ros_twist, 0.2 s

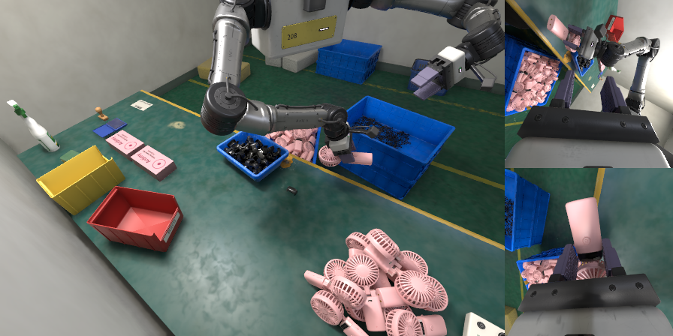R 417 -8 862, 21 44 -87, 78 -61 -13, 42. L 440 162 1069, -8 -81 -58, -5 -57 82, 45. Base. Camera 860 -482 1437, -66 19 -73, 36 93 -8

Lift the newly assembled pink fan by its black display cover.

right_twist: {linear: {x: 0.013, y: 0.038, z: 0.131}, angular: {x: 0.44, y: -0.20, z: 0.61}}
right_gripper: {position: 0.032}
left_twist: {linear: {x: 0.000, y: 0.000, z: 0.000}, angular: {x: 0.00, y: 0.00, z: 0.00}}
left_gripper: {position: 0.045}
cmd_vel: {linear: {x: 0.000, y: 0.000}, angular: {z: 0.00}}
